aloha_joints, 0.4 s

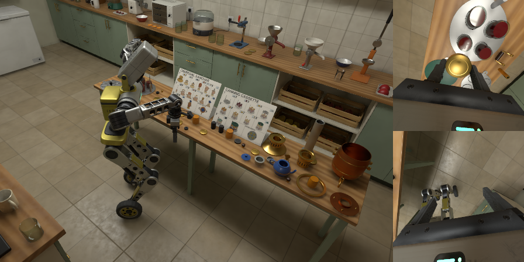R joints -6 122 24 116 125 -89 34, 335 -323 300, 0 0 -100, 0 -100 0, 110. L joints 55 117 -82 39 -62 88 -108, 0 782 199, 0 0 -100, -51 -86 0, 57. Torso joints 326. Base. Camera 350 -1406 1195, 7 77 -63, 100 -6 5
[0.953, 2.041, -1.427, 0.672, -1.080, 1.529, -1.890, 0.52, -0.110, 2.133, 0.413, 2.017, 2.190, -1.555, 0.592, 1.00, 0.326, 0.000, 0.000, 0.000]

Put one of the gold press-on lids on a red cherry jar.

[1.134, 1.997, -1.707, 0.725, -1.044, 1.364, -1.872, 0.42, -0.111, 2.134, 0.413, 2.017, 2.190, -1.555, 0.592, 1.00, 0.326, 0.000, 0.000, 0.000]
